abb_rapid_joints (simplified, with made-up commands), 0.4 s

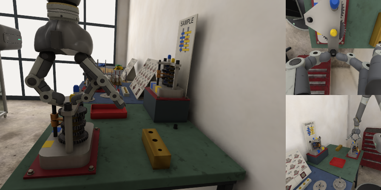R joints 40 25 -8 129 1 29 -50, 343 -301 172, 2 -1 -100, 98 -21 2, 12, tips 0 -19 158, 30 116 165, 0 17 160, -30 119 161. Torso joints 886. Base. Camera 356 -711 300, 37 89 -25, 93 -37 8
MoveAbsJ [40.2,25.5,-7.5,128.9,1.3,29.1,-50.1], v10, fine, tool0;
g_MoveTo 12.4;
Set_thumb [0.0,-19.0,157.8];
Set_index [30.3,115.9,164.5];
Set_middle [0.0,16.7,160.4];
Set_ring [-30.3,119.3,161.1];
Set_torso [886.3];
Set_base [0.0,0.0,0.0];

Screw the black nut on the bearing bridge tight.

MoveAbsJ [52.5,25.7,5.6,128.3,-10.9,29.9,-89.1], v150, fine, tool0;
g_MoveTo 0.0;
Set_thumb [0.0,-14.0,157.8];
Set_index [30.3,124.9,156.5];
Set_middle [0.0,11.7,160.4];
Set_ring [-30.3,124.3,157.2];
